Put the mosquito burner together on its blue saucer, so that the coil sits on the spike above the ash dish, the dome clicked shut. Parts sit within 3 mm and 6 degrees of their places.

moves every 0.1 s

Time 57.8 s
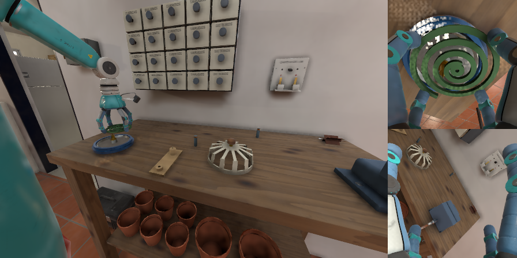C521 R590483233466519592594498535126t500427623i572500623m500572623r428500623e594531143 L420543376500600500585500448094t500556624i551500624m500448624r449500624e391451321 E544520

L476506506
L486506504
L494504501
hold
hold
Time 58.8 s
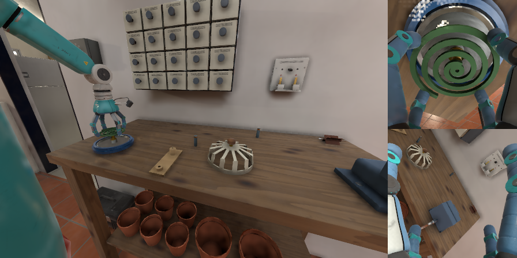C521 R590483233466519592594498535126t500427623i572500623m500572623r428500623e594531143 L413548378500600500585500448094t500556624i551500624m500448624r449500624e390454322 E544520

L500504499
L500504499
L500504500
L500504500
L500502500
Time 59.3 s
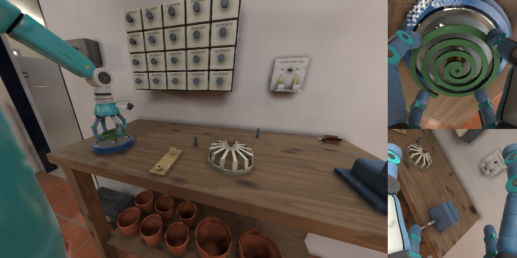C521 R590483233466519592594498535126t500427623i572500623m500572623r428500623e594531143 L413550378500600500585500448094t500556624i551500624m500448624r449500624e390456323 E544520

hold
hold
Lt500495500i493501500m500509500r508501500
Lt500498500i497500500m500503500r503500500
Lt500501500i501500500m500499500r499500500
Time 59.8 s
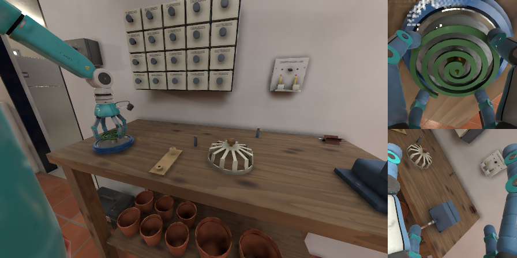C521 R590483233466519592594498535126t500427623i572500623m500572623r428500623e594531143 L413551378500600500585500448095t500556624i552500624m500448623r449500624e390456323 E544520

Lt500502500i502500500m500498500r498500500
Lt500504500i503500500m500497500r497500500
Lt500505500i504500500m500496500r496500500
Li506500500m500494500r493500500
Lt500501500
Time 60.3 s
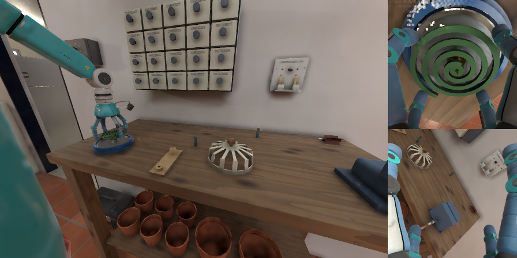C521 R590483233466519592594498535126t500427623i572500623m500572623r428500623e594531143 L413551378500600500585500448106t500562624i556500624m500443624r444500624e390456323 E544520

Lt500499499i504500499r495500499
hold
hold
L499493499505503500500
L500485499511506500500t500494500i496500500m500503500r505500500
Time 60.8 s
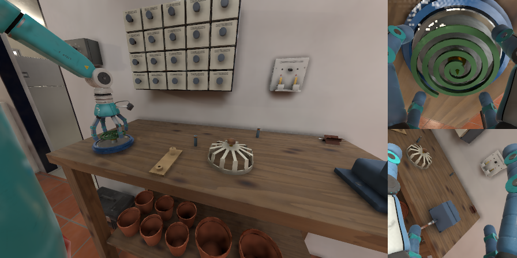C521 R590483233466519592594498535126t500427623i572500623m500572623r428500623e594531143 L413550378500600503584502446107t500561623i560500623m500440624r439500623e390454322 E544520

L506475496515507501500t500486500i488500500m500511500r513500500
L514470493517507501500i488500500r513500500
L527474489517507501500i488500500m500511500r512500500e512465485
L540482486515508500500t500497500i488500500m500511500r512500500
L549491485512508498500t500498500i488500500m500511500r512500500
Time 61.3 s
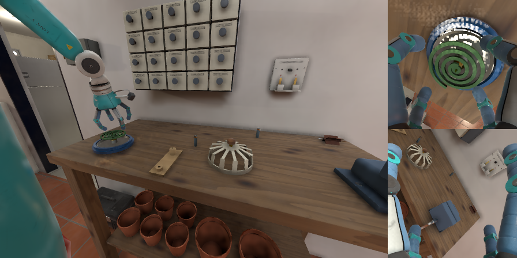C521 R590483233466519592594498535126t500427623i572500623m500572623r428500623e594531143 L425538374501595533576521438080t500547623i545500623m500454624r455500623e396435315 E544520

L551497484508508498500t500495500i488500500m500511500r512500500
L551499484504508497500t500493500i488500500m500512500r512500500
L550499485502507497500t500488500i488500500m500512500r512500500
L550499485501507498500t500488500i495500500m500508500r505500500
L550499485501508499500t500488500i495500500m500506500r505500500
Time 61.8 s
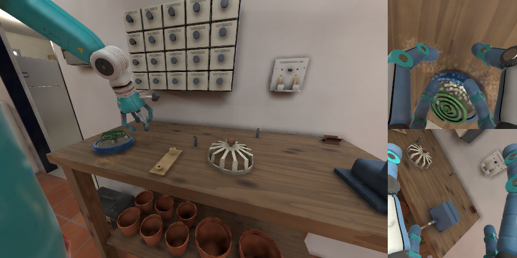C521 R590483233466519592594498535126t500427623i572500623m500572623r428500623e594531143 L454537365510591539567523429051t500535623i529500623m500470624r472500623e392448321 E544520

L550499485501508499500t500498499i495500499m500505499r504500499
L550498485502507500500t500496498i489500497m500511497r511500497
L551498484504507500500t500499500i499500500m500502500r501500500
L552499483505508500500t500494500i496500499m500505499r504500499
L551500483506508500500t500499501i504500501m500497501r496500501
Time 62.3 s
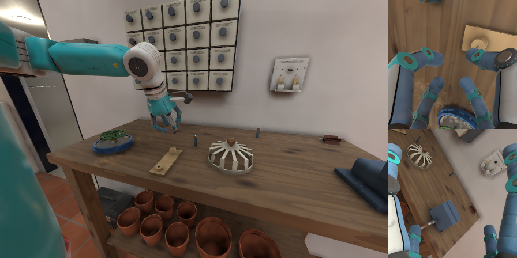C521 R590483233466519592594498535126t500427623i572500623m500572623r428500623e594531143 L482537357517589542557526422037t500528623i523500622m500477623r478500622e400487334 E544520

L551499483507508499500i499500500m500501500r500500501
L550499483508507498500t500500501i503500501m500497501r496500501
L550499483509507498500r498500501
L550500484510508497500
L548501484509508497500t500499500
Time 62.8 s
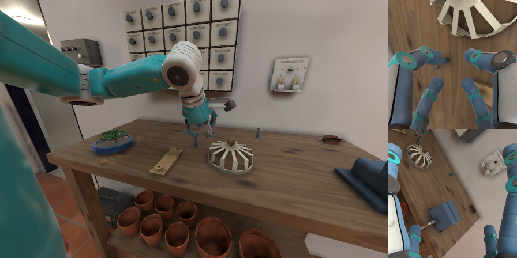C521 R590483233466519592594498535126t500427623i572500623m500572623r428500623e594531143 L510537348526581553546538420038t500526624i525500623m500475623r475500623e428504341 E544520

L542503486508507498500i501500500m500499500
L535505488508507499500
L524506491506507500500
L514506495504507501500
L505504498503505501500
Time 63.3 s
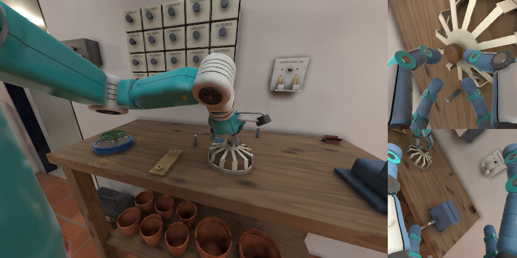C521 R590483233466519592594498535126t500427623i572500623m500572623r428500623e594531143 L527540343534574558536547419038t500526624i526500623m500474623r475500623e443509341 E544520

hold
hold
hold
L502503503
L505508507
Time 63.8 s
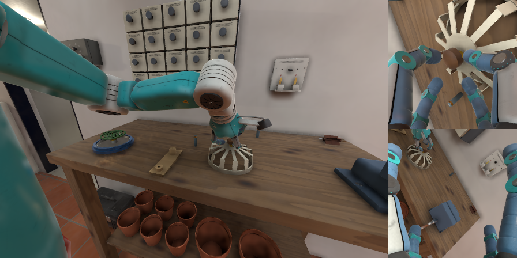C521 R590483233466519592594498535126t500427623i572500623m500572623r428500623e594531143 L528542344535573559534548419038t500526624i526500623m500474623r475500623e443509340 E544520

L506510509
L505509508
L503506505
L501503503
hold
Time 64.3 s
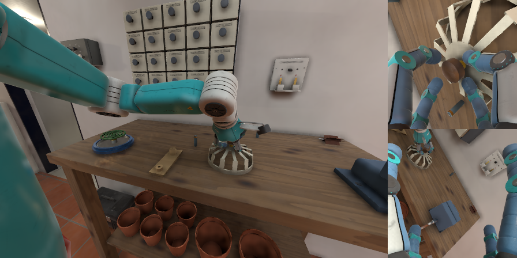C521 R590483233466519592594498535126t500427623i572500623m500572623r428500623e594531143 L530546347535573559534548419037t500524623i526500623m500474623r475500623e444510340 E544520

hold
Lt500496500i496500500m500505500r504500500
Lt500488500i488500500m500512500r512500500
Lm500513500r512500500
Lt500498499i495500499m500505499r504500499
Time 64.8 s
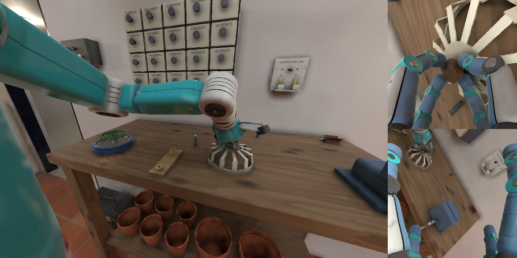C521 R590483233466519592594498535126t500427623i572500623m500572623r428500623e594531143 L530546347535573559534548419024t500518624i519500624m500480625r481500625e444510340 E544520

Lt500497496i495500496m500508494r507500495
L500499500t500491494i487500492m500515490r514500491
Lt500488493i484500490m500518489r518500489
Li485500492m500517491r517500491
Li486500493
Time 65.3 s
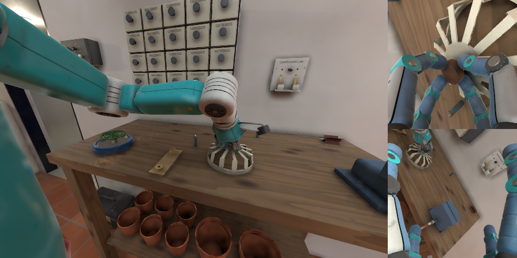C521 R590483233466519592594498535126t500427623i572500623m500572623r428500623e594531143 L530546347535573559534548419022t500518622i517500622m500482622r482500622e444510340 E544520

hold
hold
L500491499500495500500
L499483499500491500500e513493503
L496473500501489500500e512479509
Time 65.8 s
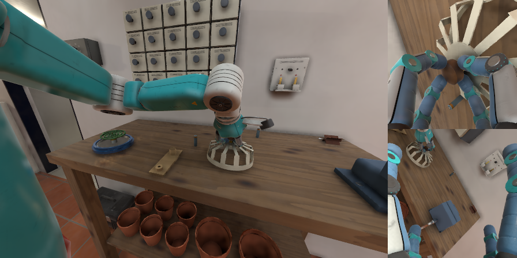C521 R590483233466519592594498535126t500427623i572500623m500572623r428500623e594531143 L530542347530573562541549423022t500517622i518500622m500482622r482500622e447509340 E544520

L489466502501489500500e508467512
L476464506501489500500e495458514
L464467509501489500500e481453513
L455476511501489500500e470455509
L449485511501489500500e461469503
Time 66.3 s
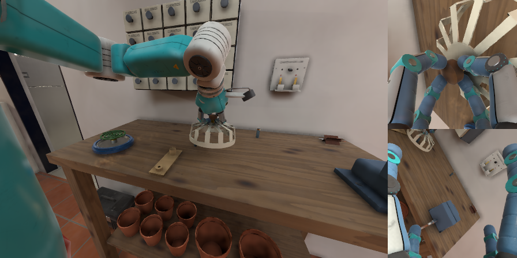C521 R590483233466519592594498535126t500427623i572500623m500572623r428500623e594531143 L512526352516571568556550434022t500517622i518500622m500482622r482500622e441487347 E544520

L447493512501489500500e458482497
L447497513501489501500
L448498513501489501500
L448499512501489500500
L447499512501489500500
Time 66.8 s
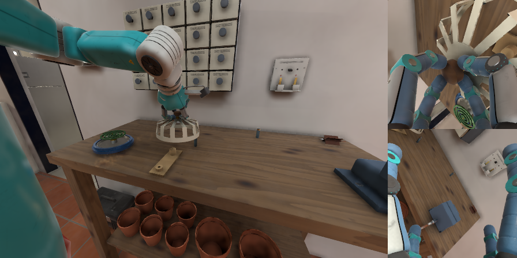C521 R590483233466519592594498535126t500427623i572500623m500572623r428500623e594531143 L483525359501570571568551448022t500517622i518500622m500482622r482500622e416477343 E544520

L447499512501489500500
L448499512501489500500
L448499513501489500500
L448498513501489500500
L447498512501489500500
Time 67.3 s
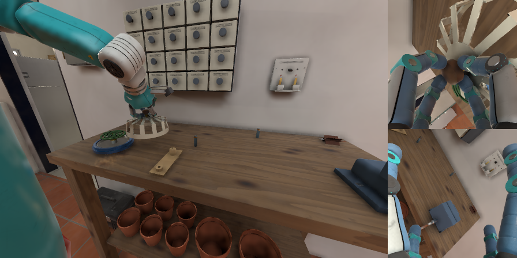C521 R590483233466519592594498535126t500427623i572500623m500572623r428500623e594531143 L454525366487569572578552464022t500517622i518500622m500482622r483500622e396462330 E544520

L447499512501489501500
L447499513501489501500
L448500513501489500500
L449501512501489500500
L455502510501489500500
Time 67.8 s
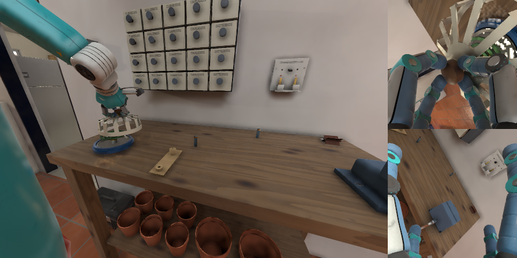C521 R590483233466519592594498535126t500427623i572500623m500572623r428500623e594531143 L425526373472567569583553482022t500517621i518500622m500482622r483500622e388445316 E544520

L463504509501489500500
L474506507501489500500
L484507504501490500500
L493504501501494500500
hold
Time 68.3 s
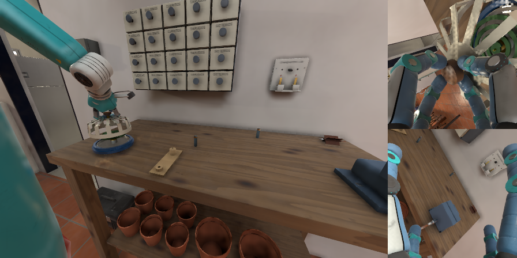C521 R590483233466519592594498535126t500427623i572500623m500572623r428500623e594531143 L414529376461566564585553497022t500517621i518500622m500482622r483500622e388445315 E544520

hold
hold
L501504499t500490495i486501493r516501492
L501510498i486501493r516501492
L501515499i486501493r516501492
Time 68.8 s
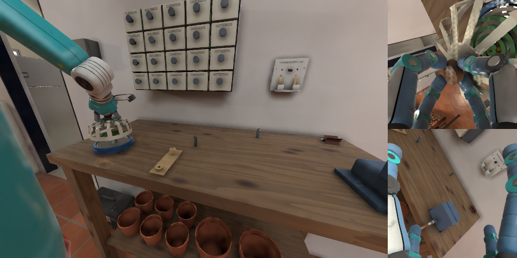C521 R590483233466519592594498535126t500427623i572500623m500572623r428500623e594531143 L415532376461566565585553496022t500517622i518500622m500482622r483500622e388447317 E544520

L500517499i486501493r516501492
L500515499i486501493r516501492
L500512500i486501493r516501492
L500509500i486501493r516501492
L499507499i486501493r516501492
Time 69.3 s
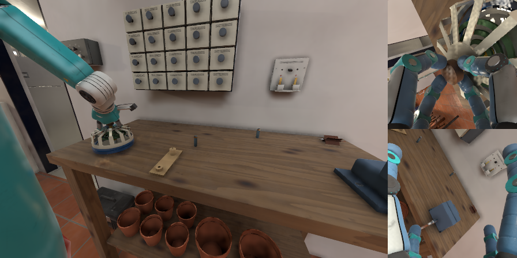C521 R590483233466519592594498535126t500427623i572500623m500572623r428500623e594531143 L415540376461566564585553496022t500517622i518500622m500482622r483500622e389453321 E544520

L500505499i486501493r516501492
L500505500i486501493r516501492
L500506500i486502493r516502492
L500506499i486502493r516502492
Li486502493r515502492
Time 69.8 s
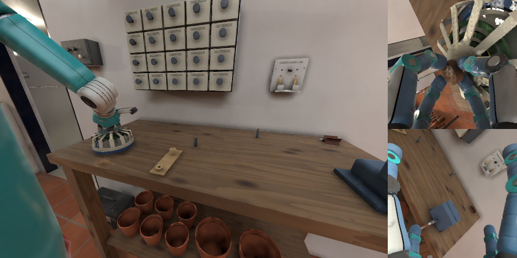C521 R590483233466519592594498535126t500427623i572500623m500572623r428500623e594531143 L415543376461565565584554497022t500517621i518500622m500482622r483500621e389455322 E544520

Li485502493r515502493
Li485502493r514502493
Lt500491496i485502493r514502493
Li485502493r514502493
L501500499i485502492r514502493
L501497499i485501492r514501493
Li485501493r514501493
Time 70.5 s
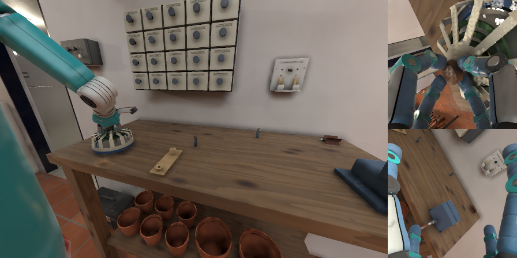C521 R590483233466519592594498535126t500427623i572500623m500572623r428500623e594531143 L415542375461566564584554497022t500517622i518500622m500482622r483500622e389455322 E544520

Li485501493r515501493
Lt500490495i486502492r515502492
Li486502492r515502492
Lt500493497i489501495m500513494r512501495
Lt500497499i496500499m500505499r504500499
Lt500501500i501500500m500499500r499500500
L500498500t500502500i502500500m500498500r498500500
Lt500503500i503500500m500497500r497500500
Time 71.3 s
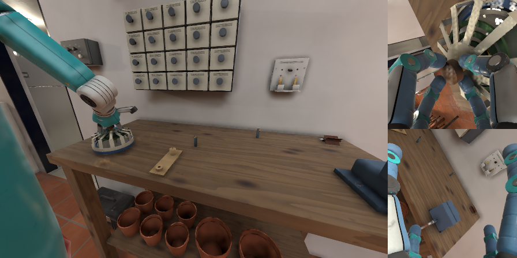C521 R590483233466519592594498535126t500427623i572500623m500572623r428500623e594531143 L415542375461566564585553496026t500519622i520500622m500479623r481500622e389455322 E544520

Lt500503500i504500500m500497500r497500500
Lt500503500i503500500r497500500
Lt500503500r497500500
Lr497500500
Lr497500500
L500499498t500502500
L502495495r497500501
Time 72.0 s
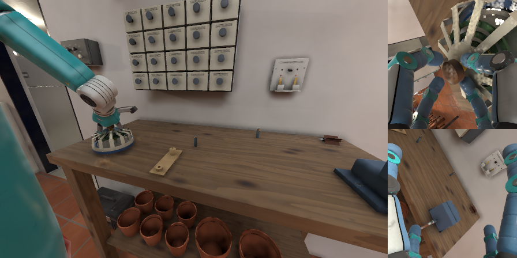C521 R590483233466519592594498535126t500427623i572500623m500572623r428500623e594531143 L415542375461566565585553497032t500522621i523500622m500477623r478500621e389454322 E544520

L505490491499500500500
L507483487496500499500t500501501i501500500m500499500
L508476483492500498500t500506501i506500501m500494500r495500501
L507467480487500497500t500509501i510500501m500491500r491500501
L504461480484500496500t500508501e494469469
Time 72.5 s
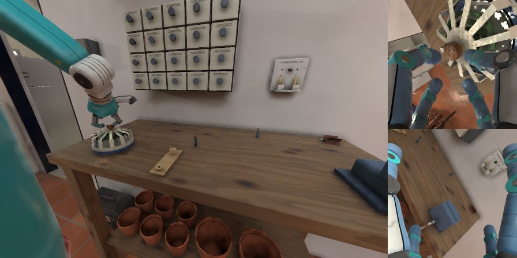C521 R590483233466519592594498535126t500427623i572500623m500572623r428500623e594531143 L418532367463574556586550490043t500528623i527500623m500472623r472500623e388445315 E544520

L501462484483500496500m500494500
L498467489483500496500
L497475493489500497500
L498483496
L499491497499500500500
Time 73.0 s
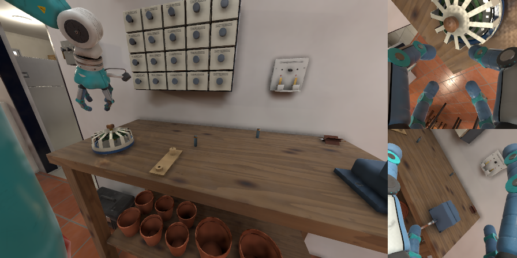C521 R590483233466519592594498535126t500427623i572500623m500572623r428500623e594531143 L418516361468587538588542480053t500533623i533500623m500467623r467500623e386434302 E544520

hold
hold
hold
hold
hold
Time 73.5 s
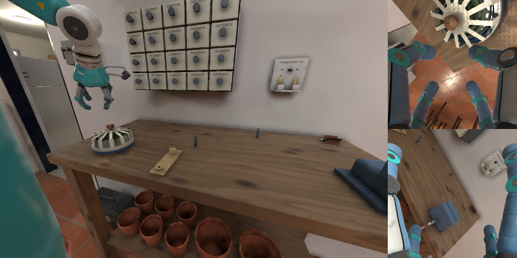C521 R590483233466519592594498535126t500427623i572500623m500572623r428500623e594531143 L418516361468587538588542479053t500533623i533500623m500467623r467500623e386434302 E544520

hold
hold
hold
hold
hold
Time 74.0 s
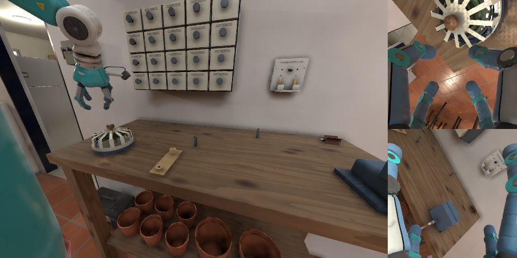C521 R590483233466519592594498535126t500427623i572500623m500572623r428500623e594531143 L418516361468587538588542479053t500533623i533500623m500467623r467500623e386434302 E544520

done
